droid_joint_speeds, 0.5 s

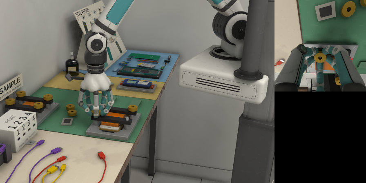R joints -44 34 112 0 34 169, 414 337 66, 0 0 -100, -58 -81 0, 29, tips 0 -23 146, 21 -7 146, 13 18 146, -13 18 145, -21 -7 145. Torso joints 723. Base. Camera -336 1358 654, 46 -80 -37, -86 -51 3

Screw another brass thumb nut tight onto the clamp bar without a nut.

[0.00, 0.00, 0.00, 0.00, -0.01, -0.08, 0.81, 0.000, -0.018, 0.008, 0.019, -0.008, 0.010, 0.015, 0.019, 0.013, -0.009, 0.017, 0.009, -0.021, -0.006, 0.009, 0.000, 0.000, 0.000, 0.000]
